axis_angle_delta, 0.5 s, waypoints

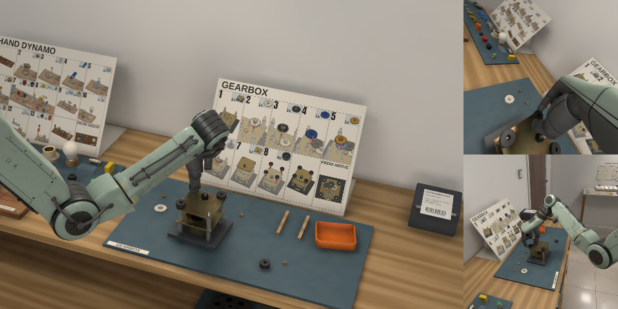R 565 -313 983, 2 0 -100, 92 40 1, 9, tips 19 37 148, 21 76 150, 8 54 76, -14 52 67. Camera -777 -711 1944, 83 19 -53, 25 -97 4

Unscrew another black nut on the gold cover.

position: 0.0 -0.1 0.1; rotation: 0.02 0.02 1.00 23.7; gripper: 1.2; thumb: 0.0 -0.1 0.0; index: 0.0 0.1 0.0; middle: 0.0 -0.1 0.1; ring: 0.0 0.0 0.0
